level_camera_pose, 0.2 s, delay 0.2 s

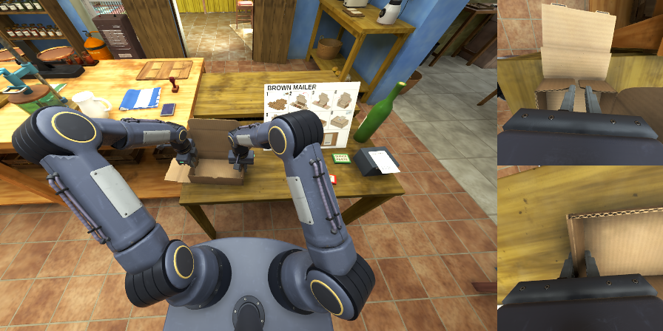R -29 675 459, 3 100 0, -100 3 6, 17. L -270 643 476, 1 99 13, 6 -13 99, 19. Base. Head 2 54. Camera 705, 0 81 58, 100 0 0
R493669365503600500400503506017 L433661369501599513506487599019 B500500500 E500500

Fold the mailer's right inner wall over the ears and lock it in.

R494670365514599499401514506000 L432664369501599511505489599021 E501500
